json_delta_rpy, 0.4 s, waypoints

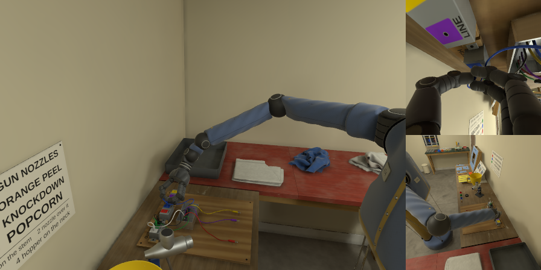R 952 -257 65, 27 69 -67, -93 36 0, 0, tips 0 -11 158, 15 4 158, -15 4 156. Base. Camera 511 789 842, 23 -91 -36, -97 -25 1

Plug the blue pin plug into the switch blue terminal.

{"arm": {"position": {"x": -2.2, "y": 0.4, "z": -15.1}, "rotation": {"roll": -0.2, "pitch": 0.4, "yaw": 0.0}, "thumb": {"thumb_x": 0.0, "thumb_y": 3.5, "thumb_z": -1.5}, "index": {"index_x": 0.0, "index_y": -0.7, "index_z": -0.4}, "middle": {"middle_x": 0.0, "middle_y": -0.1, "middle_z": 2.0}}, "base": {"forward": -0.1, "left": 0.0, "turn_left": 0.0}}
